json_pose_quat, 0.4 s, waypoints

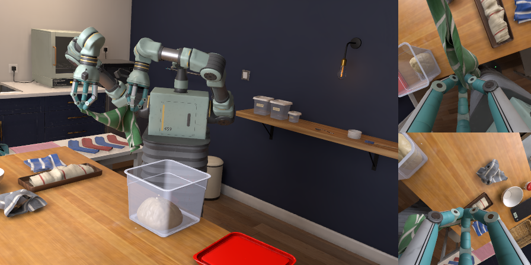R 500 -334 1264, 10 -9 -99, -33 -94 5, 0, tips 0 -9 145, 4 1 143, -6 6 144. L 339 -177 1241, 19 -14 -97, -58 -81 0, 1, tips 0 8 149, 6 -6 148, -5 -7 148. Base. Camera 1942 76 1579, -97 1 -25, -1 100 9
{"right": {"position": [0.500, -0.334, 1.264], "rotation": [0.037, 0.984, -0.168, 0.055], "gripper": 0.000, "thumb": [0.000, -0.009, 0.145], "index": [0.004, 0.001, 0.143], "middle": [-0.006, 0.006, 0.144]}, "left": {"position": [0.339, -0.177, 1.241], "rotation": [0.037, 0.946, -0.302, 0.114], "gripper": 0.001, "thumb": [0.000, 0.008, 0.149], "index": [0.006, -0.006, 0.148], "middle": [-0.005, -0.007, 0.148]}, "base": [0.000, 0.000, 0.000]}

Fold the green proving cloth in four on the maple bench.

{"right": {"position": [0.500, -0.335, 1.264], "thumb": [0.000, 0.002, 0.139], "index": [-0.005, -0.003, 0.137], "middle": [0.005, -0.003, 0.136]}, "left": {"position": [0.330, -0.168, 1.241], "rotation": [0.038, 0.946, -0.300, 0.118], "gripper": 0.000, "thumb": [0.000, -0.001, 0.145], "index": [0.000, 0.000, 0.144], "middle": [0.002, 0.001, 0.143]}, "base": [0.000, 0.000, -0.001]}
